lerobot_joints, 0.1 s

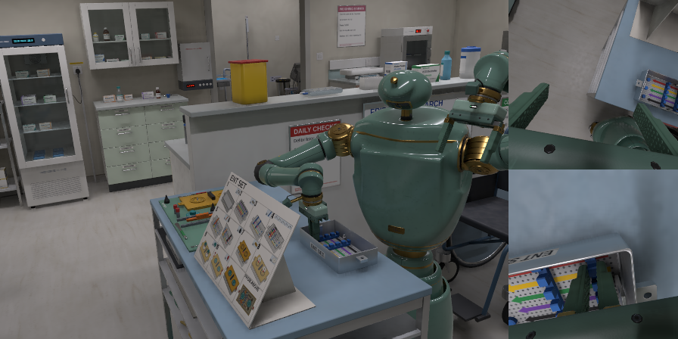R joints 75 46 -66 124 125 -128 -32, 416 -180 34, -6 2 -100, -49 -87 1, 11. L joints 143 57 -85 105 152 -121 73, 477 262 389, 41 -17 -90, -38 -93 1, 110. Torso joints 230. Base. Camera 1574 505 679, -75 -60 -29, -61 79 -5
{"right_j1.pos": 74.7, "right_j2.pos": 45.6, "right_j3.pos": -66.2, "right_j4.pos": 123.8, "right_j5.pos": 124.6, "right_j6.pos": -128.3, "right_j7.pos": -31.7, "right_grip.pos": 10, "left_j1.pos": 143.4, "left_j2.pos": 57.5, "left_j3.pos": -84.6, "left_j4.pos": 104.7, "left_j5.pos": 151.7, "left_j6.pos": -121.4, "left_j7.pos": 72.6, "left_grip.pos": 100, "t1.pos": 229.8, "forward.pos": 0.0, "left.pos": 0.0, "turn_left.pos": 0.0}

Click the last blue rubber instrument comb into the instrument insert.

{"right_j1.pos": 74.3, "right_j2.pos": 45.9, "right_j3.pos": -65.7, "right_j4.pos": 124.0, "right_j5.pos": 124.3, "right_j6.pos": -127.9, "right_j7.pos": -32.1, "right_grip.pos": 23, "left_j1.pos": 143.4, "left_j2.pos": 57.5, "left_j3.pos": -84.6, "left_j4.pos": 104.7, "left_j5.pos": 151.7, "left_j6.pos": -121.4, "left_j7.pos": 72.6, "left_grip.pos": 100, "t1.pos": 229.9, "forward.pos": 0.0, "left.pos": -0.1, "turn_left.pos": 0.0}
